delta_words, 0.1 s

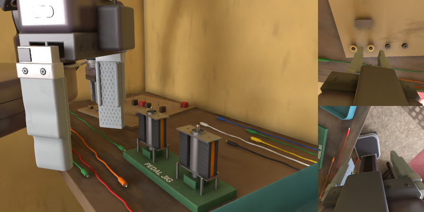R -70 93 257, 0 100 0, -29 0 -96, 94. L -240 246 1058, 1 100 -1, 56 -1 -83, 38. Base. Camera 304, 0 25 97, 100 1 0

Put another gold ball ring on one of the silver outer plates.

R right 0 tipaway 0 L down 5 B500500500
